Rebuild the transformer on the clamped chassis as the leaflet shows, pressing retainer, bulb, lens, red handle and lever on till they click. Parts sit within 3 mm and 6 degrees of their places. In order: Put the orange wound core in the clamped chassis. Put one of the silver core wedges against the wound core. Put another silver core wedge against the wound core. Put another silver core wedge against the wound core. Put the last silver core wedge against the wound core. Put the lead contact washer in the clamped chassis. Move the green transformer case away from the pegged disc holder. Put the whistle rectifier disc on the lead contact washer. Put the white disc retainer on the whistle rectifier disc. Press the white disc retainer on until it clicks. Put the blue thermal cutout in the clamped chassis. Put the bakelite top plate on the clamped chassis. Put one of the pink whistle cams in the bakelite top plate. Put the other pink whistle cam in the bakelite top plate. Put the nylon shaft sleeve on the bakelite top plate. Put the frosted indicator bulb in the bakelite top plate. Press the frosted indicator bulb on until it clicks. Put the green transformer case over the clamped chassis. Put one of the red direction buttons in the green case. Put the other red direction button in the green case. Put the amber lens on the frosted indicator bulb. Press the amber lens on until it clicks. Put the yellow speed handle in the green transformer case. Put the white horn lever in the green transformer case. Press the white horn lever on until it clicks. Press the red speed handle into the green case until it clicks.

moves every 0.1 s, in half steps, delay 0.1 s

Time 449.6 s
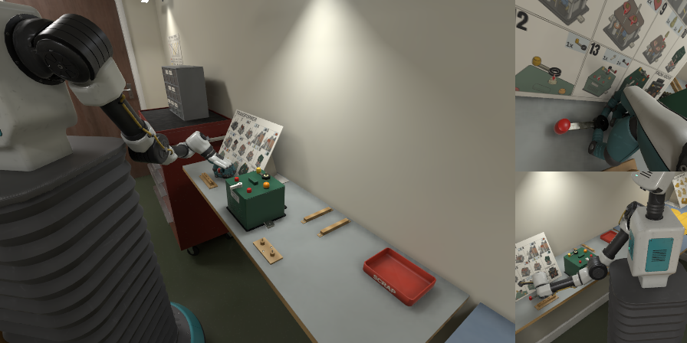C526 R457631501500600500600500498010t519529607i518564608m506543568r490540560l479539554e412563426

R497478500
Rm500500497r500501498l500501498
hold
R499496498
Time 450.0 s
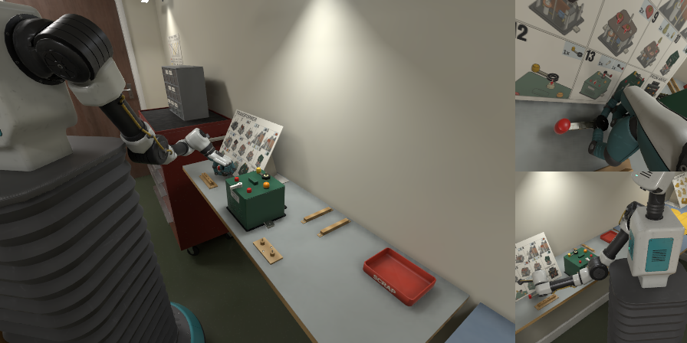C526 R457629501500600500600500498010t519529607i518564608m507543564r490541557l479541552e412563425

Ri504481488m500501499r499501499l500501499
hold
hold
R499492496502490499500t499518490m500501499r500502499
R504488492502480499500
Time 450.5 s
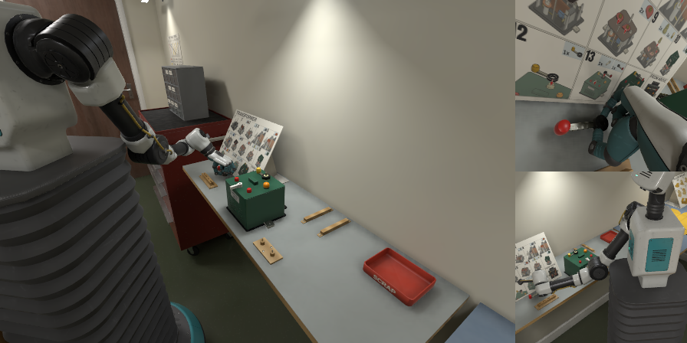C526 R457629501500600500600500499010t519529607i518564608m506544563r490542556l478542551e411564424

R508482484500464500500
R512474479500450500500
R514470475500438500500
R515468477502436499500
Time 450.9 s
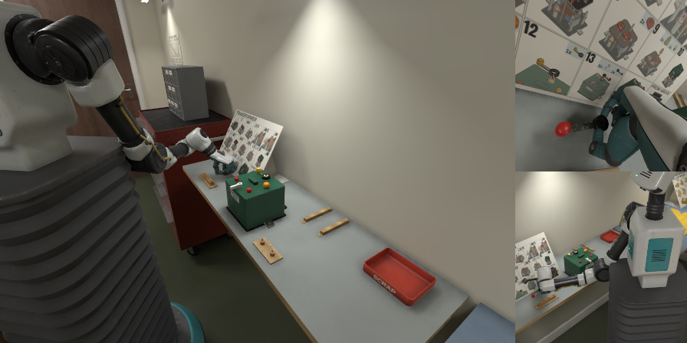C526 R459626499500600500598500521011t518529607i518564608m506545562r490543556l478542551e412569416

R517468476502434499500
R519468474500434500500
R525464470500434500500
R535456466500434500500
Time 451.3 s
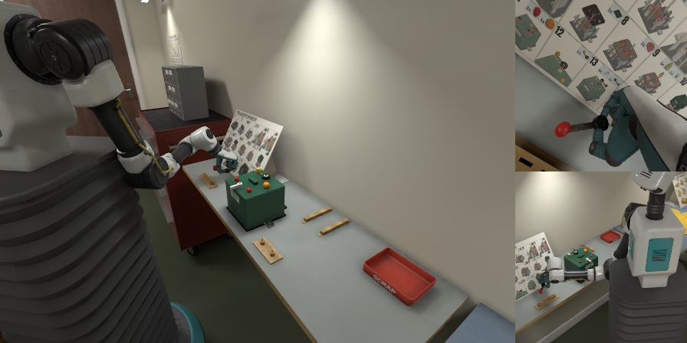C526 R463620494500600500578500562011t518529607i518564608m506545562r490543556l478542551e418574402

R546450458500434500500
R552444456500434500500
R557442452500434500500
R557442452500434503500
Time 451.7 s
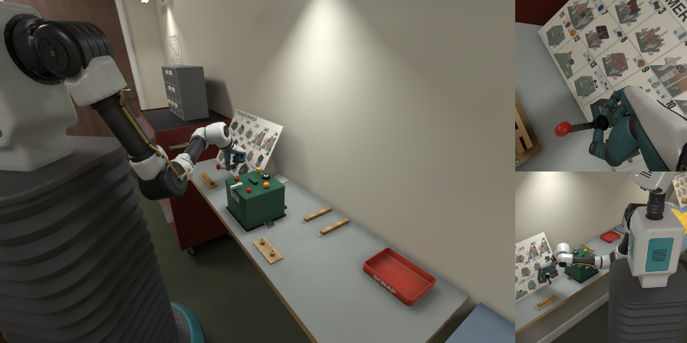C526 R472611486500600500542500591011t518529607i518564608m506545562r490543556l478542551e437573388

R557440452500434503500
R557440452498434501500
R555442453498436501500
R555444453500436503500
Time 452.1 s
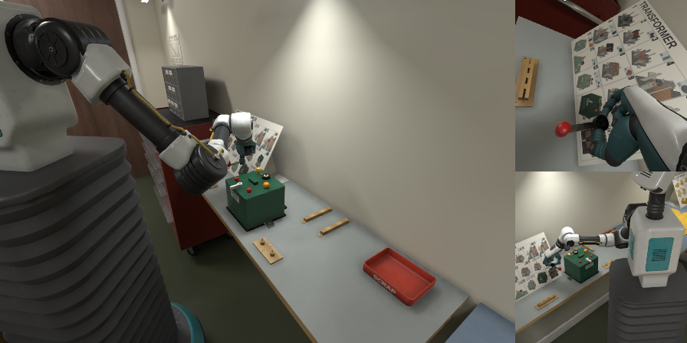C526 R483600477500600500497500600011t518529607i518564608m506545562r490543556l478542551e467555375

R555444453500438503500
R557448452500438500500
R547460449500436500500
R538476446501434502500
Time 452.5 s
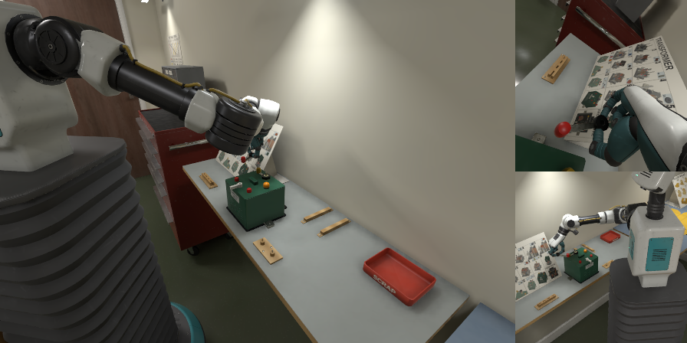C526 R494590467500600500454500589011t518529607i518564608m506545562r490543556l478542551e486529371

R527494441500434503500
R522506438498434501500
R516514437498436501500
R516514437497436500500
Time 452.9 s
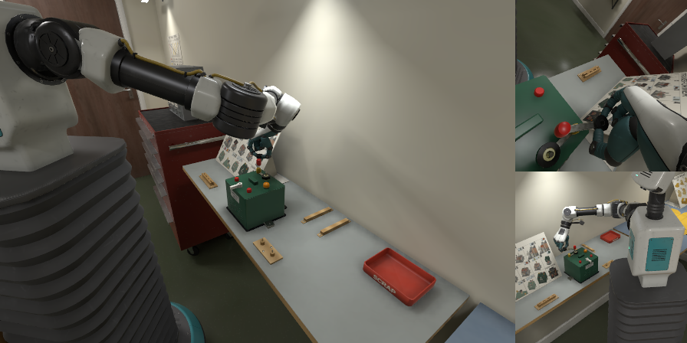C526 R500588455500600500416500554011t518529607i518564608m506545562r490543556l478542551e488525375

R515514438497436500500
R514512441497440500500
R511510453497454500500
R508506467497468500500
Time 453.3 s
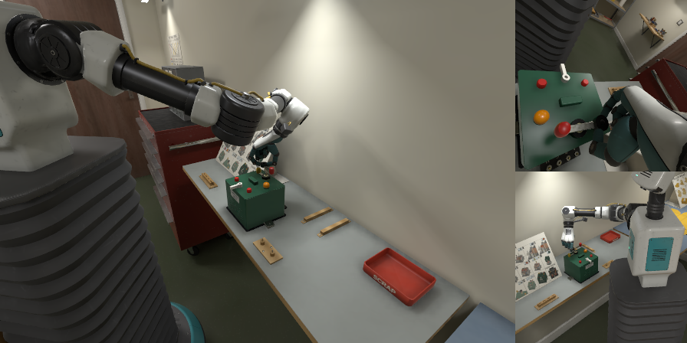C526 R503591444500600500402500518011t518529607i518564608m506545562r490543556l478542551e486529377

R503502483497484500500
R500500493
R498498497
hold
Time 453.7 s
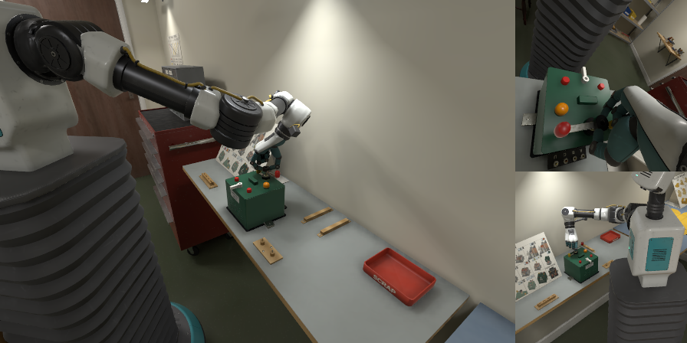C526 R504593440500600499400500503011t518529607i518564608m506545562r490543556l478542551e486531379

hold
R499498498498502501500
R497502500498506504500
R497506500498508504500
R497508500500508503500
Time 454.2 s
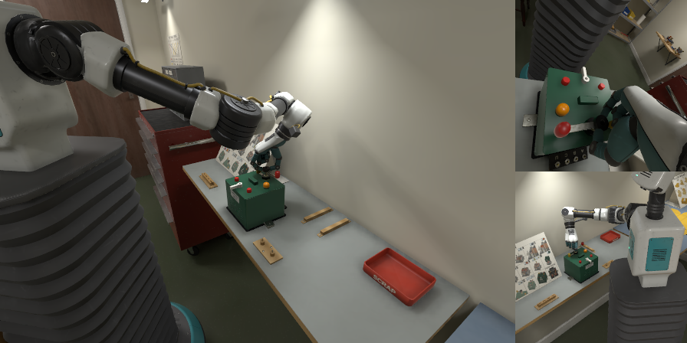C526 R504593440498600498400498506011t518529607i518564608m506545562r490543556l478542551e485532379

R497508500
R496508498498502501500
R496508498498502501500
R497508500
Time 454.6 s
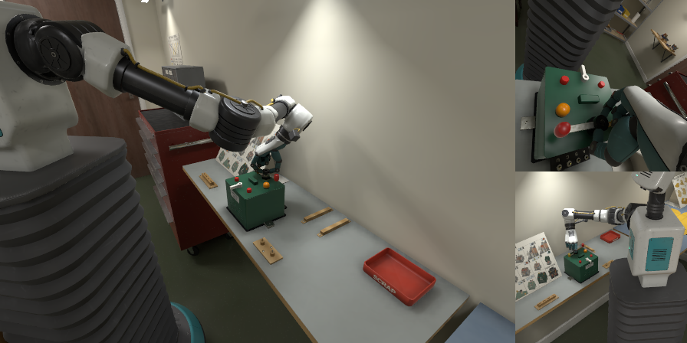C526 R504596440497600498400497509011t518529607i518564608m506545562r490543556l478542551e484533380

R497510500
hold
R497496500
hold
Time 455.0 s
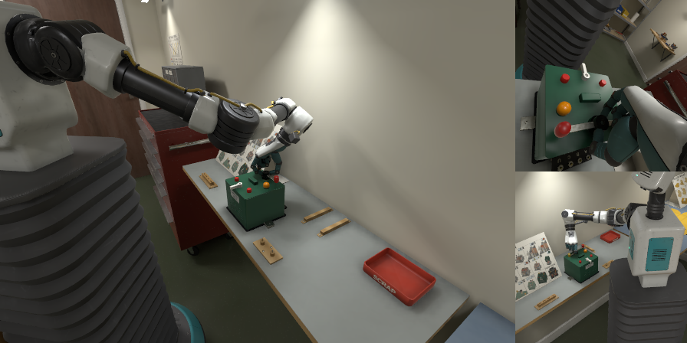C526 R504597440497600498400497509011t518529607i518564608m506545562r490543556l478542551e484534381

hold
hold
hold
hold
Rt500519490i504479486
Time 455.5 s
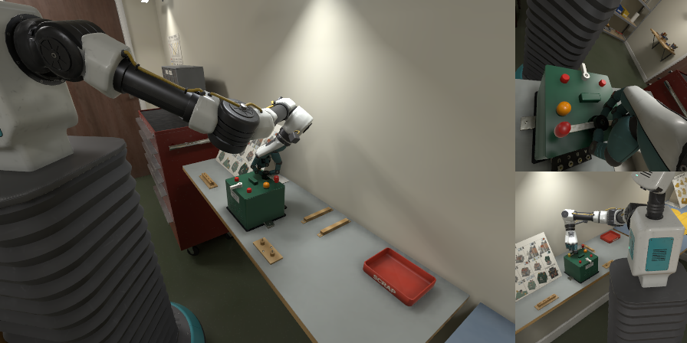C526 R504597440497600498400497509011t518529607i518564609m506545562r490543556l478542551e484534381

R496502498t500520489i504478485
R496508498
R496512498
R496516498
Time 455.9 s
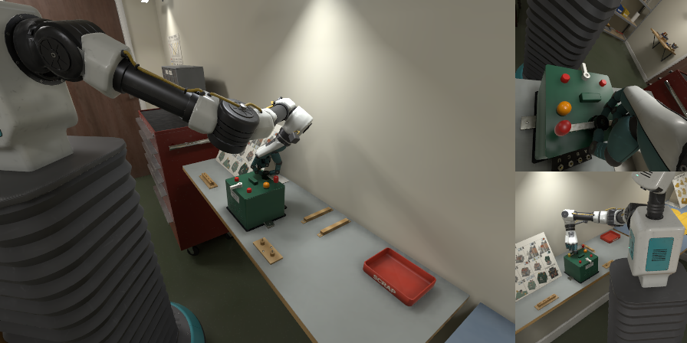C526 R504597440497600498400497509011t518529606i518564608m506545562r490543556l478542551e484534381

R496518498
R496520498t502521489i505478487
hold
R496520498
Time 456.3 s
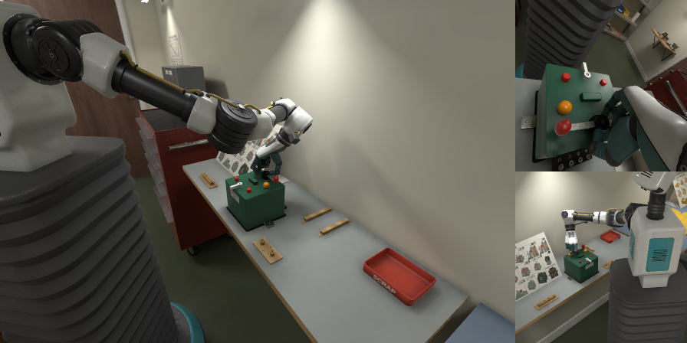C526 R504598440497600498400497509011t518529606i518565607m506545562r490543556l478542551e483535382

hold
hold
R494508499
R494500499t501516493i503483492
R496496498t500506498i501494498
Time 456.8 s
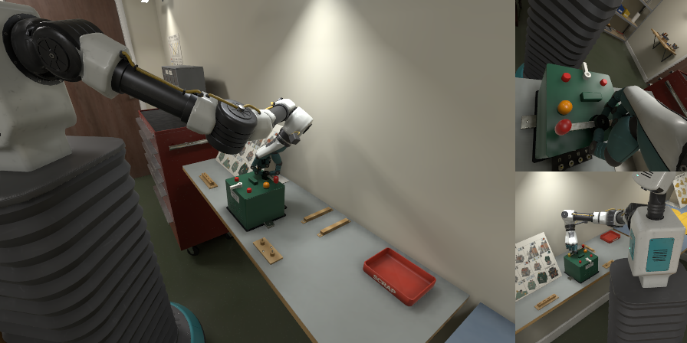C526 R504598440497600498400497509011t518529606i518564608m506545562r490543556l478542551e483535381

R496492498t500499500i500501500
Rt500496500i500503500
R496492501t500495501i500504499
R496488501
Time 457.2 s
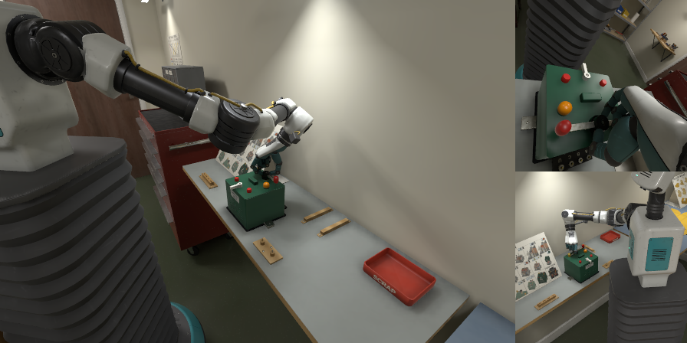C526 R504597440496600498400497509015t518526606i517567608m506545562r490543556l478542551e484534381

R497482500t500499500i500502500m500499504r500498504l501498502
R499472498t499500499m500498507r500499504l501497503
R497462500m500499508r500498507l500499505
R497450500m500500506l500499503
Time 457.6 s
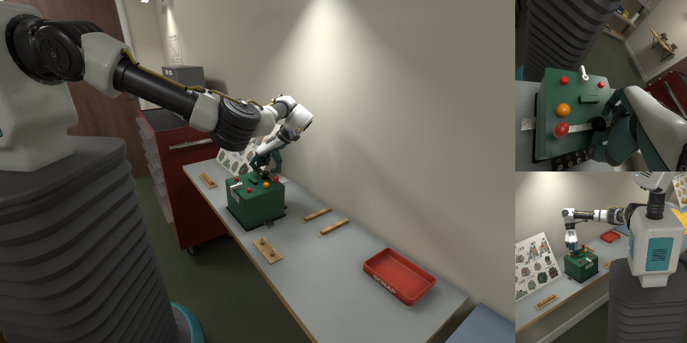C526 R504593440497600498400497509017t517524606i517569607m506543568r490542560l479539554e486531379

R497442500t500495500i499506500m500500505r500501503l500500502
R496450498t498486508i498514509r500500502l500500502
R497462500t498486509r500500502
R497480500i499508506l501500502
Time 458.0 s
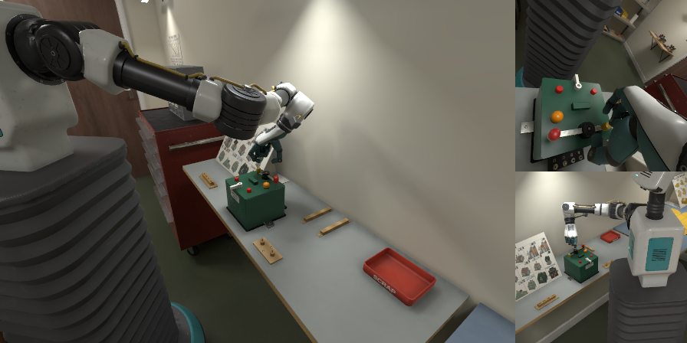C526 R504584440497600498400497509031t516515611i516580614m506543574r490541564l478539557e489523377

R497490500t498497503r500499501l501500502
Rt500499501
hold
hold
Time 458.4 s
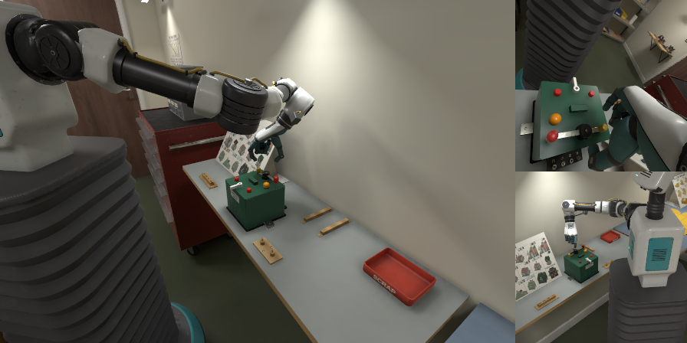C526 R504582440496600498400497509040t515509616i515584617m506543574r490540566l479539559e489522376

R484490502497500500500
R469484505494500499500
R447472508490500500500
R429464511486500500500
